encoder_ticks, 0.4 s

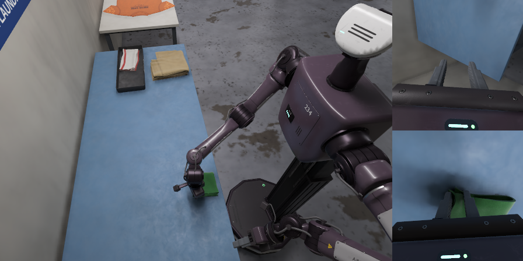R joints 32 -6 -38 47 -50 -70 -116, 489 27 22, 0 0 -100, 33 -94 0, 22. L joints -17 103 -49 141 30 -42 171, 362 313 227, 71 3 -71, -71 -4 -71, 40. Torso joints 882. Base. Camera 540 447 1105, -8 -60 -80, -99 13 0
2418,1985,1618,2585,1482,1254,728,22,1856,3221,1487,3648,2385,1569,3994,40,882,0,0,2048

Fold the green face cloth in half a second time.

2403,1986,1645,2634,1439,1212,758,26,1856,3222,1486,3649,2388,1568,3992,40,882,0,0,2048
